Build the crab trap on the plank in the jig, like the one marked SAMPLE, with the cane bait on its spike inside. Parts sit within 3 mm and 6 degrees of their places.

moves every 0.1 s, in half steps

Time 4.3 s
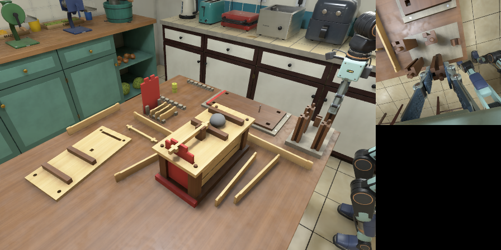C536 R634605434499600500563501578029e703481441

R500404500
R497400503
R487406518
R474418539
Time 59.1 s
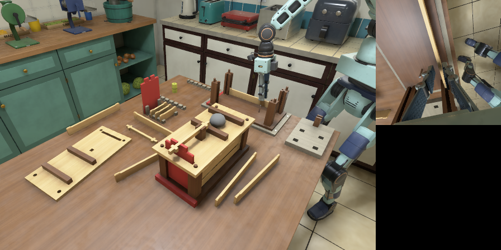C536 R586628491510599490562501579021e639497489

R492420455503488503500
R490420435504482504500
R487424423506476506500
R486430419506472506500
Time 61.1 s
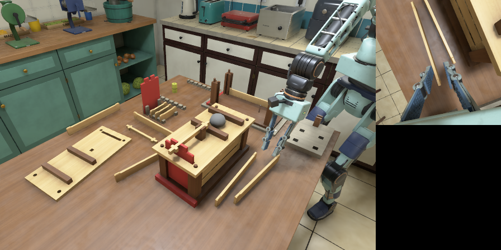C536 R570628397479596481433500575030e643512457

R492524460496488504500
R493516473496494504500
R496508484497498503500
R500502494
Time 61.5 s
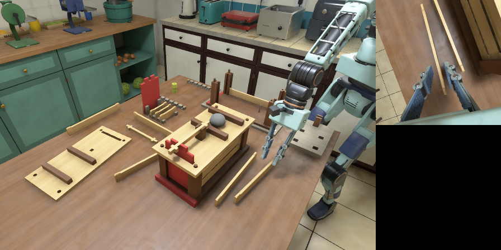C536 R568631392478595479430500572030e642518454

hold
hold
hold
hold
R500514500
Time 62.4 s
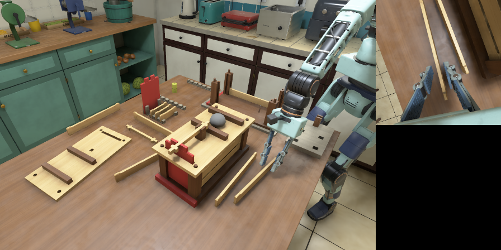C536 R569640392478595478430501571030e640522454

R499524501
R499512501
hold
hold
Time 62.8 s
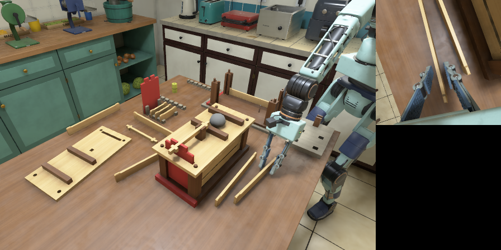C536 R569642392478595478430501571030e639524453

R500500500500500500470
hold
hold
hold
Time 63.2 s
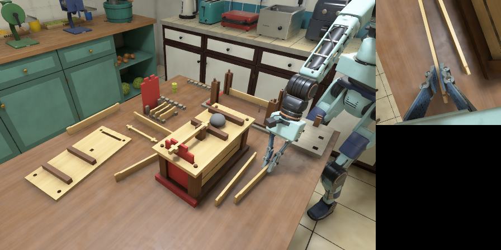C536 R569642392478595478430501571007e639524453

hold
hold
hold
hold
R500486500
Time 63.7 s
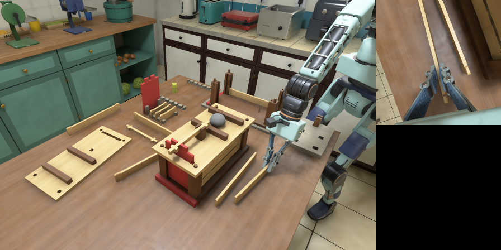C536 R569642392478595478430501571007e639524453

R500470500
R500454503
R500446506
R501430516501504499500
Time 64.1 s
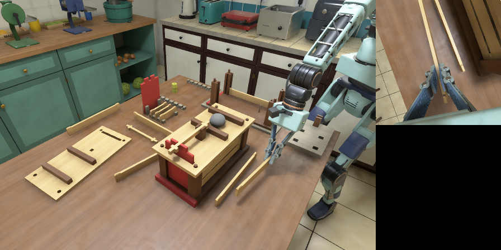C536 R569631393478595478430501571007e641518455

R500414525501506499500
R500406534500508500500
R499406540500512500500
R501406541501514499500
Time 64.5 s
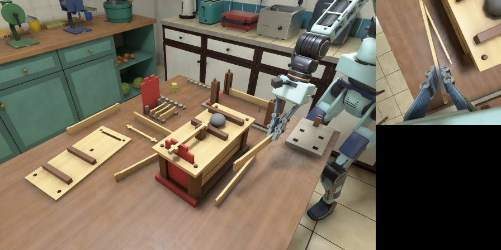C536 R569611401476595479436501577007e646504461

R501406544501516499500
R499414554501522499500
R499424565500532500500
R500450578501546499500
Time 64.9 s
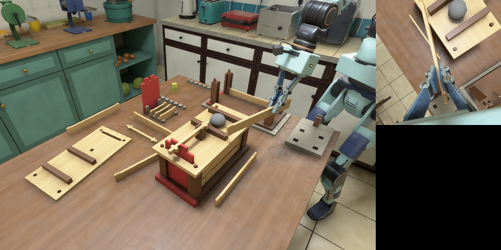C536 R569595412473595483449501586007e654492467

R500474589501558499500
R499496593503562500500
R500508592503564500500
R499514591503566500500
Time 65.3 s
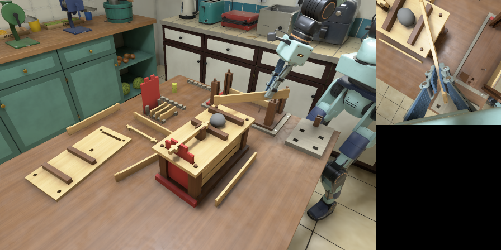C536 R569592431469595497492501600007e662487468

R499516591501564499500
R502518593500564500500
R502520596501562501500
R502524591503554500500
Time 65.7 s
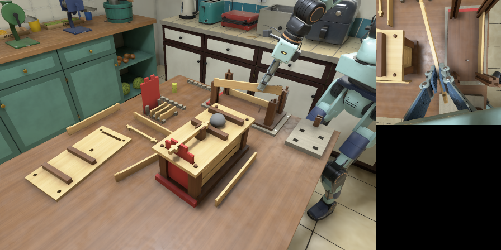C536 R570596455472595513545501590007e663487466

R500528583501544499500
R501530566501530499500
R501530547501518501500
R501530524501510501500
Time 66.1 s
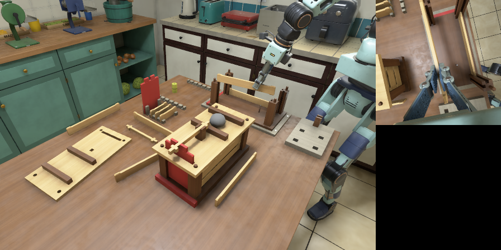C536 R570603468476595519562500579007e660489465

R500524508
R499512501
R500504500
hold
hold
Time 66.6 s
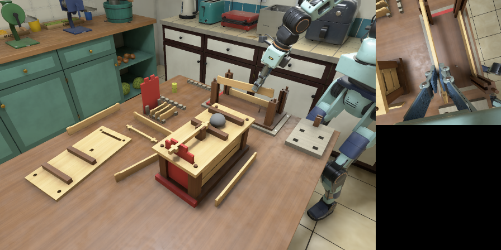C536 R570606468476595519563500578007e659490465

R501506499503500506500
R504510499508500511500
R504512499
R501516499
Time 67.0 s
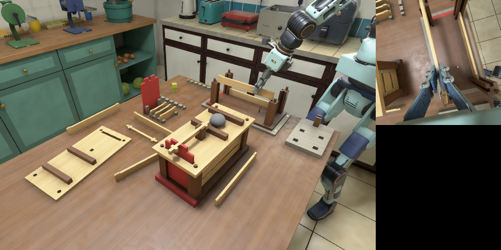C536 R570608468471593523562500578007e661491461

R499520501
R500526500
R500538500
R500550500
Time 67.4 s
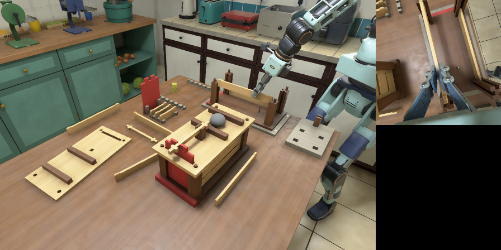C536 R570614468471593523563500578007e659494459

R500554500
R500554500
R500556500499500501500
R500554500
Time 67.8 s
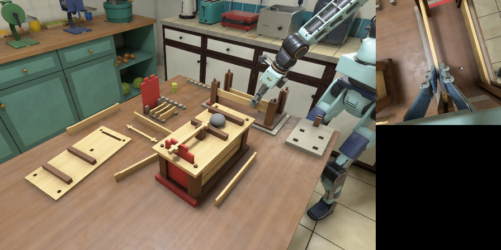C536 R570626468471593523563500578007e654500456

R500550500
R500544500
R500532500
R500522500
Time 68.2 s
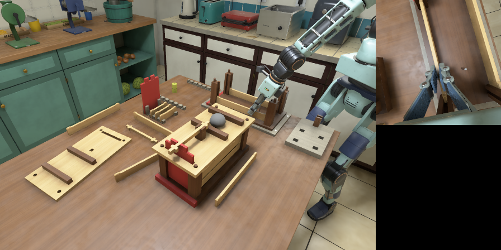C536 R570635468471593523563501578007e651506454

hold
R503506500
hold
hold
R503506500501500499514
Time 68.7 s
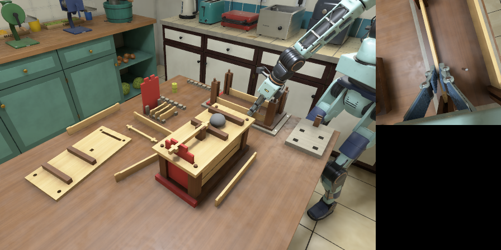C536 R570636468470593522563501578007e650507454

hold
hold
R500500500
hold
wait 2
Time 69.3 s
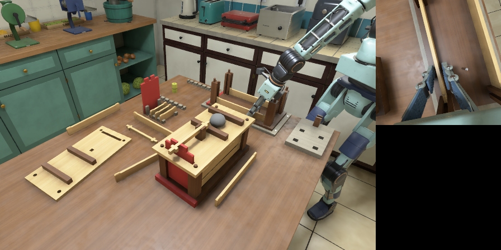C536 R570637468471593523563501578021e650507453

hold
R500480500
R500460497
R496440484500494500500
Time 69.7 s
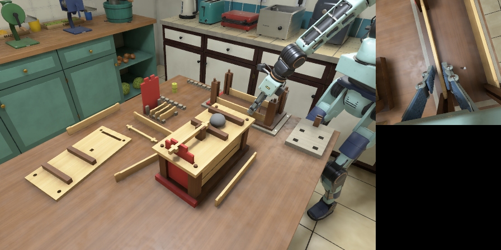C536 R570633468471593523563501578021e652505454

R492430466500488497509
R485428442500478497500
R481434423503466497500
R479440412503456497500
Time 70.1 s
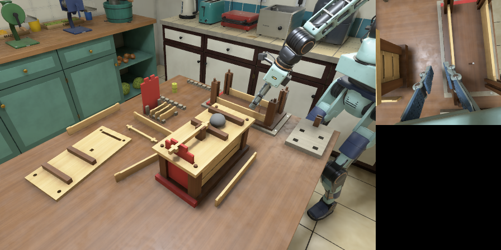C536 R567616454468593517545499589030e657498457

R480446411503450497500
R477444411503446497500
R479448409504442496500
R479458412506440497500
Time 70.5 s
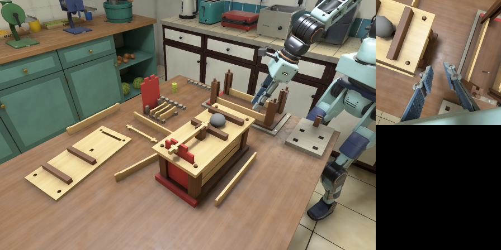C536 R562604434466594507504494600030e656495460

R480468416504442499500
R481478418504442499500
R481486418504440499500
R481492415503442500500
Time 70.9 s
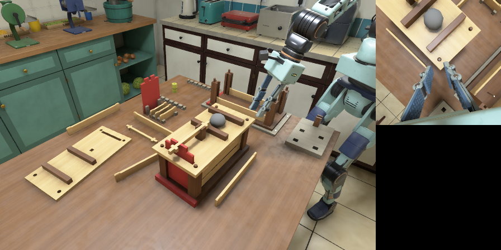C536 R558600416467594496461490591030e651499462

R480492411504440501500
R486502405504442501500
R490516404504448501500
R494544419503460503500
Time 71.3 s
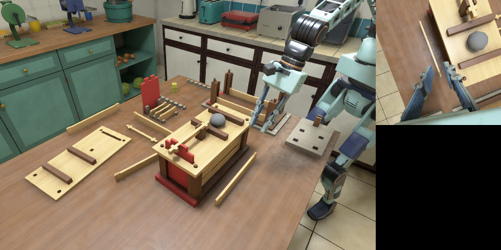C536 R555602396470594486428487568030e643511458

R495570441500474503500
R493590470
R490598496
R490588507499500501500
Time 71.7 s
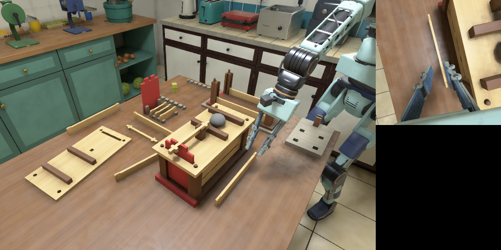C536 R553621390471594484423486562030e638525454

R491568508
R494548506
R497532503
R499516501
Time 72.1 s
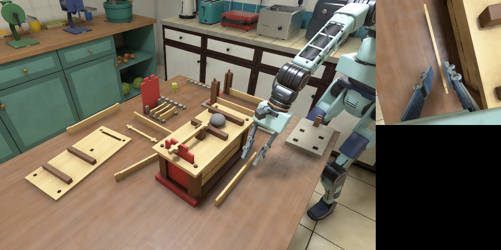C536 R552631391470594484423486562030e636531453

hold
R500500500
hold
R500502500
R499514501
R497528503
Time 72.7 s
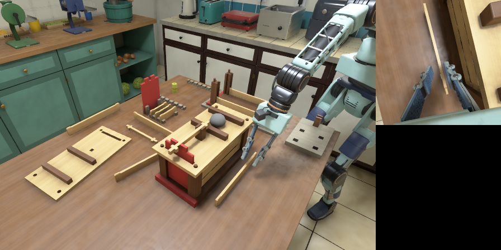C536 R552632392470594484423486562030e636532453

R496538504
R496540504
R496534504
R497526503
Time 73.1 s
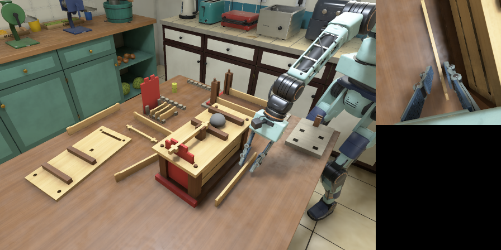C536 R551640392470594484423486562030e635538453

R499512501
R500504500
hold
R500500500500500500470
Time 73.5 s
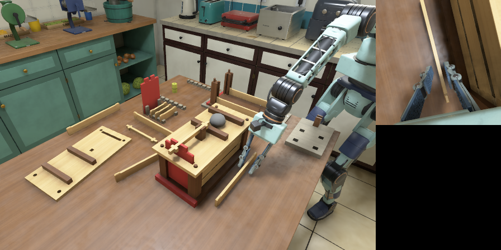C536 R551642393470594484423486562030e634539453

hold
hold
hold
hold
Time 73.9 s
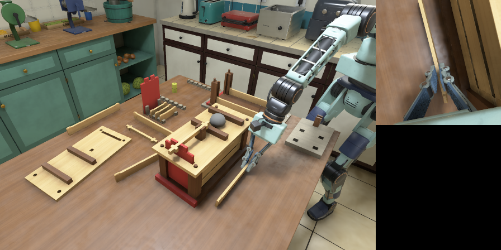C536 R551642393470594484423486562007e634539453

hold
hold
hold
R501484499
R503466497
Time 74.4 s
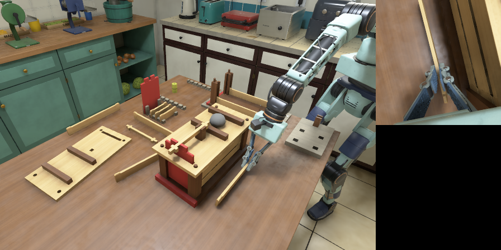C536 R551640392470594484423486562007e634538453

R506450494
R509442494
R510422493
R510406493
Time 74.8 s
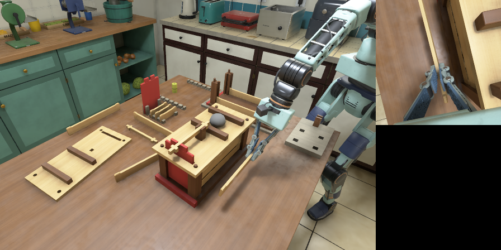C536 R553625391470594484423486562007e637529454

R510396499501502499500
R507400513501504499500
R504408541499512499500
R502422571499520499500
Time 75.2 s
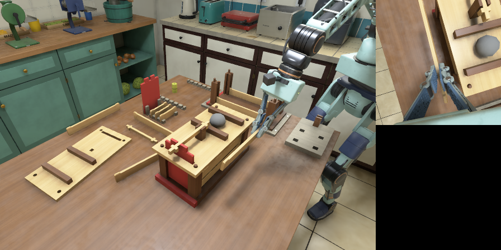C536 R554604397469594485427486567007e641514457

R513436582497526497500
R526442587499532496500
R533450591500536497500
R534460595500542497500
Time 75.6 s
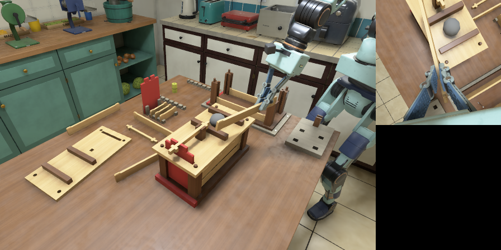C536 R560592416467594491445489583007e650496466

R537478598499550496500
R538494602496554496500
R538504602497556497500
R540510604497556497500
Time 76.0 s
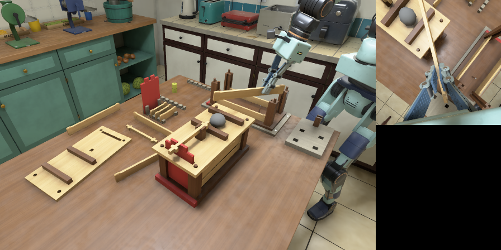C536 R568591438468595501482493598007e661485471

R538514600497556497500
R538516602496556499500
R537514601497554500500
R537514601497552500500
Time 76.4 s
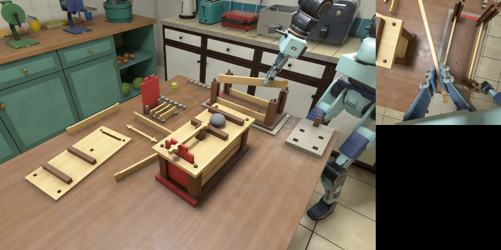C536 R577594461470595510524497597007e668480475

R537516601497550500500
R537516601497548500500
R537520595499540501500
R534524590499534501500
